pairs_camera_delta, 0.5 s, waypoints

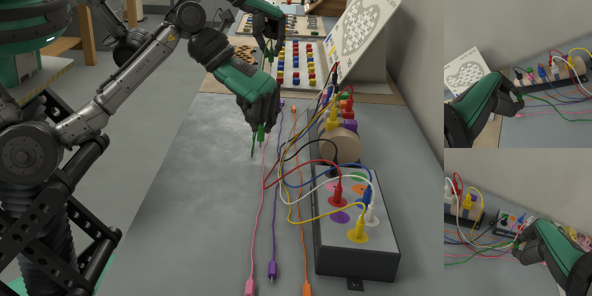R 71 -40 785, 13 83 54, 89 14 -43, 0, tips 15 37 123, 16 57 125, 7 45 62, -10 43 56, -22 42 51. L 118 -230 1035, 11 92 39, -98 16 -12, 0, tips 15 -36 124, 16 -57 126, 6 -45 63, -10 -42 56, -22 -41 51. Base. Camera 508, 1 -87 -49

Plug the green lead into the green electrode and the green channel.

R: position x=+52 y=-8 z=+16 rotation rx=+9.1 ry=+0.0 rz=-1.7 grip=+1 thumb thumb_x=+4 thumb_y=+27 thumb_z=-12 index index_x=+5 index_y=-28 index_z=-14 middle middle_x=+0 middle_y=+0 middle_z=+0 ring ring_x=+0 ring_y=+0 ring_z=+0 little little_x=+1 little_y=-1 little_z=+1 | L: position x=+44 y=+8 z=-15 rotation rx=-9.0 ry=+0.2 rz=+1.7 grip=+1 thumb thumb_x=+4 thumb_y=-29 thumb_z=-13 index index_x=+6 index_y=+29 index_z=-15 middle middle_x=+0 middle_y=+0 middle_z=+0 ring ring_x=+0 ring_y=+0 ring_z=+0 little little_x=+1 little_y=+1 little_z=+1 | base forward=+0 left=+0 turn_left=+0.0
